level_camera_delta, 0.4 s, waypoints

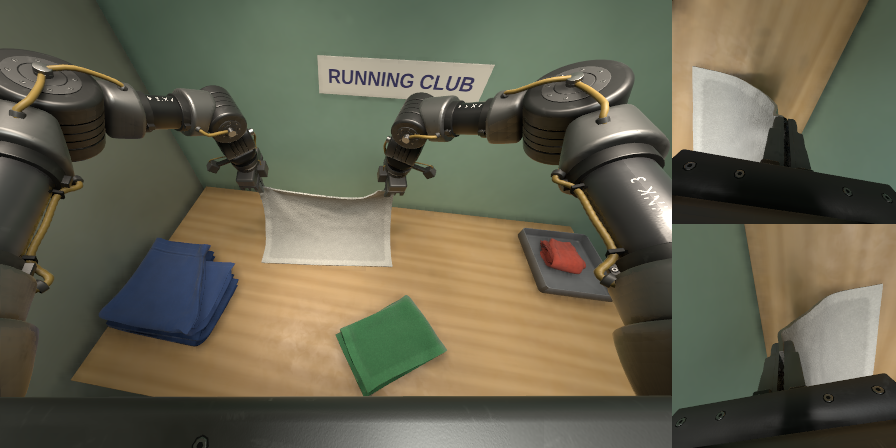R 160 532 550, -1 96 27, 0 27 -96, 3. L -234 520 558, 0 96 27, 0 -27 96, 4. Base. Head 0 52. Camera 1574, 0 78 62, 100 0 0

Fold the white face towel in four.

R500524526507500500501 L500527528507500500502 B500500500
